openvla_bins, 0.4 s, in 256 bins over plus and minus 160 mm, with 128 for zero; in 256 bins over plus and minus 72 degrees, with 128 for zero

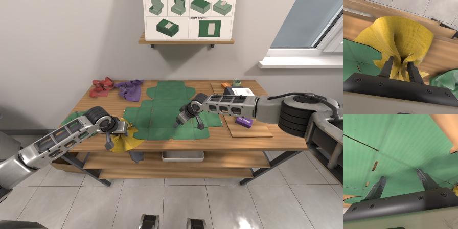R 51 35 667, -30 40 86, -70 52 -49, 85. L -252 99 603, 0 42 91, -100 0 -1, 39. Base. Head 4 47. Camera 528, 0 -68 -73

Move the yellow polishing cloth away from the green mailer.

128 128 128 128 128 128 197 116 115 114 128 128 128 17 128 128 128 128 128
